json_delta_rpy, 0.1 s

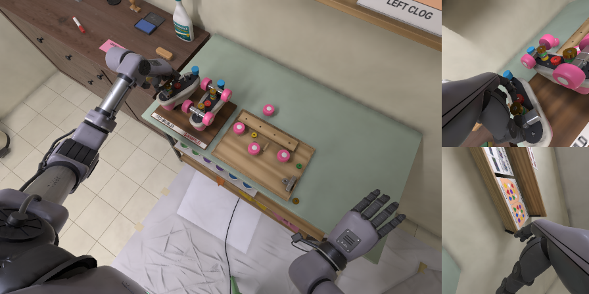R 444 -255 299, 75 -49 -44, 58 16 80, 96, tips 15 -12 123, 26 105 124, 5 106 125, -16 106 122, -40 102 103. L 542 495 157, -1 -1 -100, -97 26 1, 18, tips 16 -23 108, 23 -68 110, 5 -43 66, -12 -42 58, -28 -39 54. Base. Head 33 69. Camera 207 30 869, 30 20 -93, 54 -84 0

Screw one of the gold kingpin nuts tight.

{"left": {"position": {"x": -0.4, "y": 0.3, "z": 0.3}, "rotation": {"roll": -0.4, "pitch": -0.1, "yaw": 10.4}, "grip": 0.18, "middle": {"middle_x": 0.0, "middle_y": -0.7, "middle_z": 2.6}, "ring": {"ring_x": 0.2, "ring_y": 0.2, "ring_z": 1.8}, "little": {"little_x": 0.2, "little_y": 0.9, "little_z": 2.4}}}
